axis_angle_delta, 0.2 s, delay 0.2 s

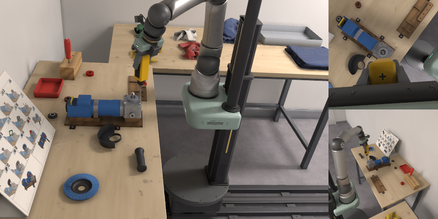R 376 305 280, 23 -26 -94, -76 -66 0, 42. Camera 419 1464 847, -11 -83 -55, -99 7 8

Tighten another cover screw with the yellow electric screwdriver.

position: 0.1 0.0 -0.8; rotation: -0.22 0.95 -0.20 0.1; gripper: 0.1
